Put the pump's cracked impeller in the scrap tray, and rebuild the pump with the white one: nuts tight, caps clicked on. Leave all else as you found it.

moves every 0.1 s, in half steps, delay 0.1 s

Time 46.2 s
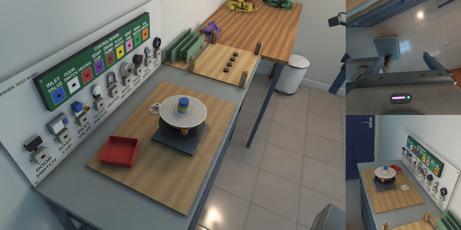C544 R626595387500600500567500574110e607519303

hold
B505500505
B518500516
B534501532
R493502504 B547502544
B551502547
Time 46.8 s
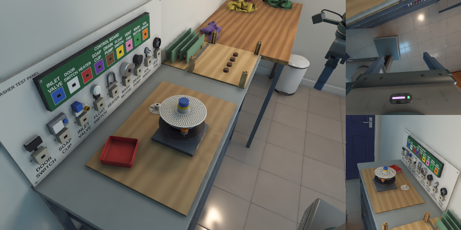C544 R613595393500600500563500578110e600519307

R497500500 B546502541
B534501530
R503498498 B517500515
R508498497
hold
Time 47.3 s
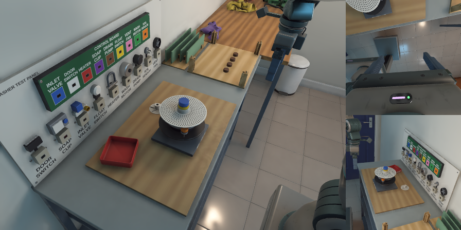C544 R584596402501600499554500584110e580519316

hold
hold
hold
hold
R481504500500500500496
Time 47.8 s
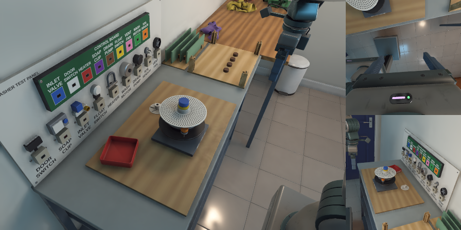C544 R586595401500600500554500584110e581519315

R457510500500498500487
R431518500500496500500
R412522497500496500491
R401526498500496500500
R396526498501496502490
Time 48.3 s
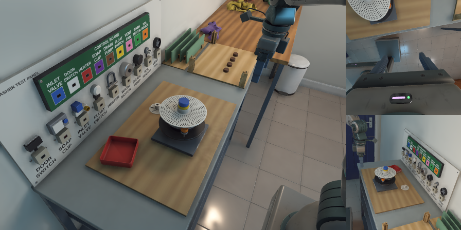C544 R570599401500600500552500585088e577520316

R395526499501494502500
R395526499500494500491
R395526499500496500500
R395526497500496500490
R395526497501494502500e442524509
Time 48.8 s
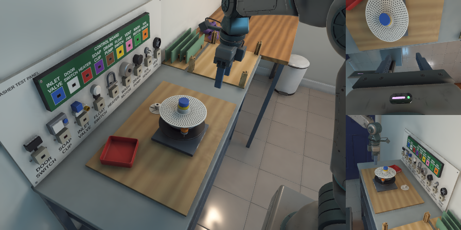C544 R542606401501600500548500588059e565523319

R398528497501494502492
R403536498
R418544499500496500500
R450546499
R477542501
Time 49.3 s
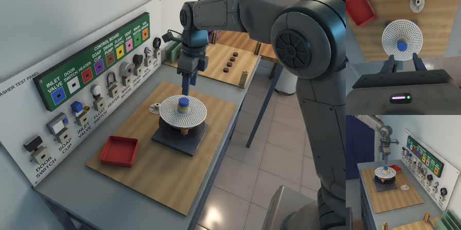C544 R518616400501600500544500590051e550530322

R496524501
hold
hold
R502500499
hold
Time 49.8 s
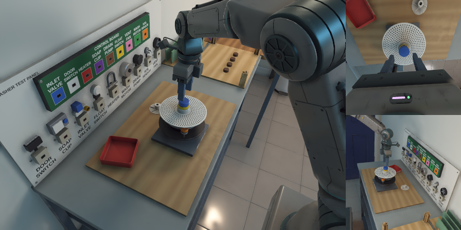C544 R517620401500600500544500590051e547532323

R501498502
R501500504
R501516504
R499536503
R498548501
R500548500
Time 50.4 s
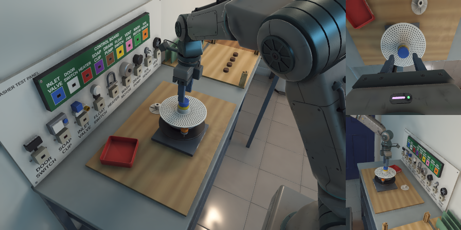C544 R517624401500600500544500590051e546534324

R500530500
hold
R501500502
hold
hold
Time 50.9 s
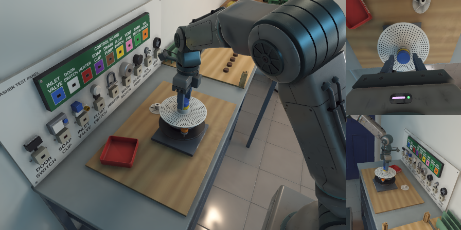C544 R517630401500600500544500590051e544535326

hold
R500500500500500500497
hold
R497500499500500500460
R499498498500500500460
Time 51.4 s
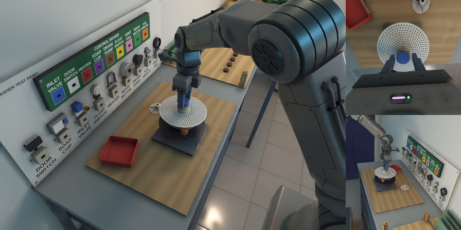C544 R517631401500600500544500590036e544535326

R500498500500500500490
R500498500500500500490
R500492500500500500490
R500482500
R500466500e505494490
R500458500e507492488
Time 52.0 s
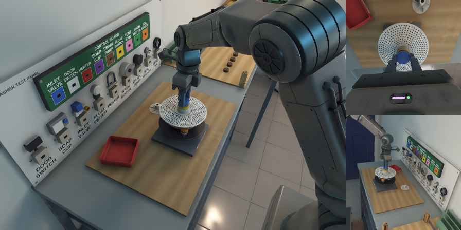C544 R517629401500600500544500590035e545535326

R506460506e509492496
R519474519e510496508
R537502538e505506523
R551528553e500516540
R560546563e499524553
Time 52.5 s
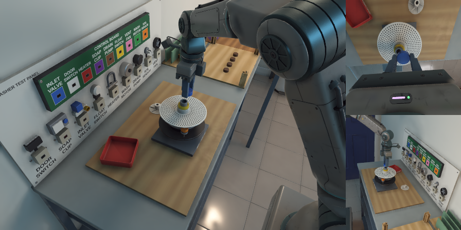C544 R520622405500600500544500590035e547534326

R565552567e500528559
R565556567e502532561
R560562563e502536561
R553572556e500540562
R549580549e500544559
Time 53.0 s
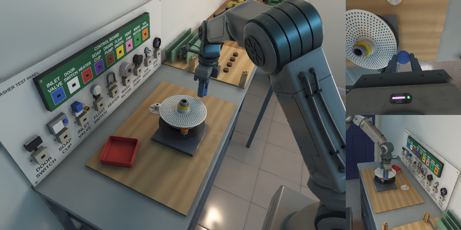C544 R537636422500600500544500590035e547542342

R544586545e500548559
R542590542e503550560
R533590533e503550556
R524588525e501550545
R513570513e499540532
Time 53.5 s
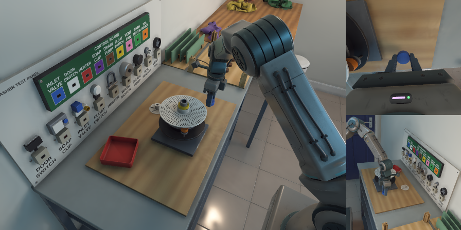C544 R548659434501600500544500590035e547555358

R506546506e498524518
R500522500e498510508
R500508500e499504503
Re500502500
hold
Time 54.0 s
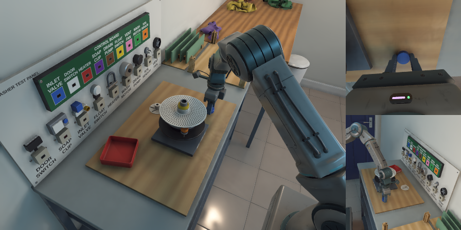C544 R550670436500600500544500590035e547561363

hold
R500502500500500500516
hold
hold
hold
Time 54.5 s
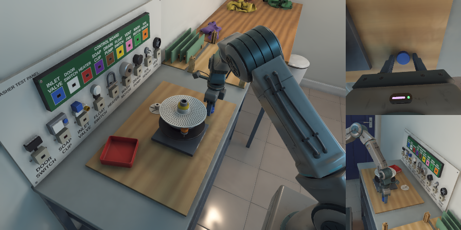C544 R550670436500600500544500590051e547561363

R501488497
R499468498
R495444496
R488428489
R480420477
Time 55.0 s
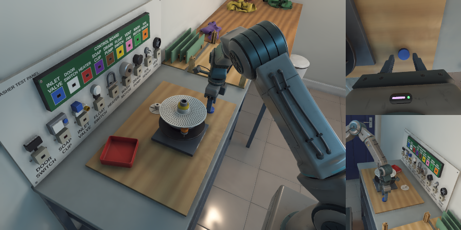C544 R549662435500600500544500590051e547558361

R470414469
R464412464e495454444
R462416460e495456444
R456422455e497458444
R450430449e498462442
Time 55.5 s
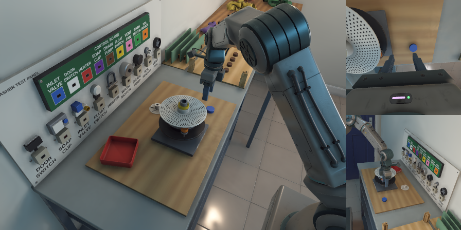C544 R541640426500600501544499590051e547545347

R443440442e497466440
R440450437e495470441
R436460434
R435470433
R442484440
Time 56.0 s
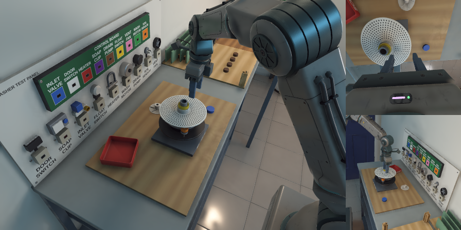C544 R525626410500600501544499590051e546536332

R455502453
R471528471
R487552487498500501500
R496552498
R501528502
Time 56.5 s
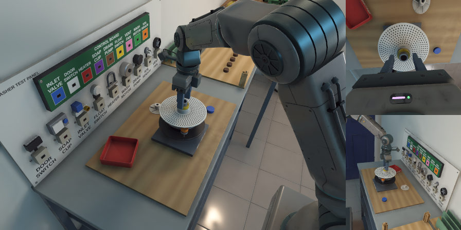C544 R516632401500600500544500590051e544535326

hold
hold
R500500500
R500500500500500500460
R500500500500500500460
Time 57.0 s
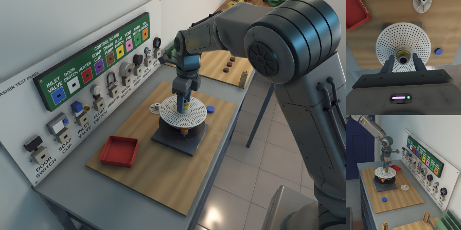C544 R517634401500600500544500590046e543536327

R500500500500500500463
hold
R500492500
R500478500
R500464500
R502456499e507490486
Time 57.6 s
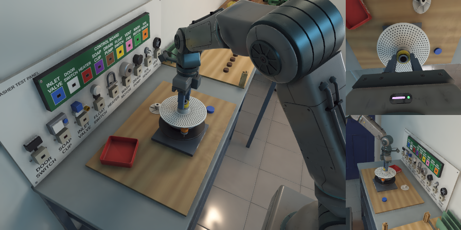C544 R516631401500600500544500590037e544536326

R510462505
R523474514
R546494527
R567518540
R581538548
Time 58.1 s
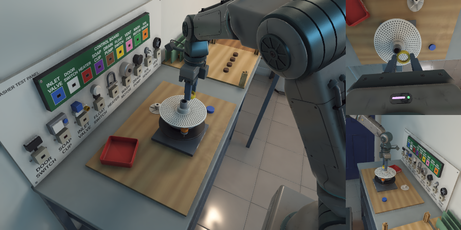C544 R523624405500600500544500590037e547534326

R584548548
R581554548
R576562544
R569572541
R564578537e500536555
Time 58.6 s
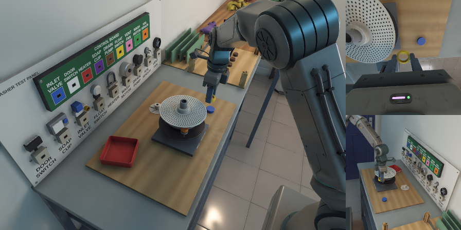C544 R544639417500600500544501590037e550538339

R558584534e498540556
R557586532
R550586529
R536584522
R520568513
